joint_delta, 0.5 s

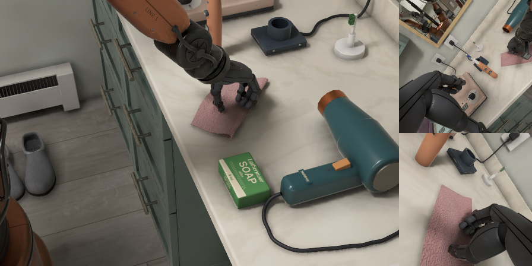R joints -3 58 -11 90 -24 -3 5, 610 -136 833, -1 1 -100, 97 24 0, 29, tips 12 19 104, 18 60 105, 4 60 105, -11 61 102. L joints -26 8 2 123 -61 37 69, 424 64 1111, 0 0 -100, -100 0 0, 81, tips 13 10 103, 18 -89 104, 3 -89 105, -11 -90 102. Torso joints 124. Camera 283 -931 1587, 23 68 -70, 94 -33 -1

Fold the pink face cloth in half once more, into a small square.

R301576268502718495653501t500500500i500501500m499502500r500500500 L500500500499501500499500
